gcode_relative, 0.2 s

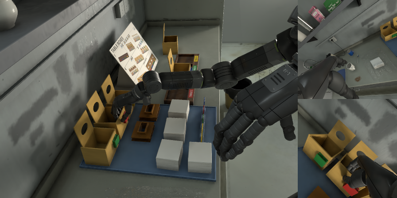R 706 -322 85, 25 -4 -97, 97 -7 25, 1, tips 16 39 124, 21 56 126, 5 53 125, -12 50 122, -27 52 110. L 433 291 473, 0 0 -100, -100 0 0, 96, tips 15 12 123, 21 -106 124, 4 -106 125, -13 -107 122, -28 -104 102. Base. Camera 613 611 793, -3 -83 -56, -99 10 -9

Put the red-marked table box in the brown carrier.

T1 G91 G1 X0.1 Y0.1 Z6.3 A0.0 B0.0 C0.0 S0.0
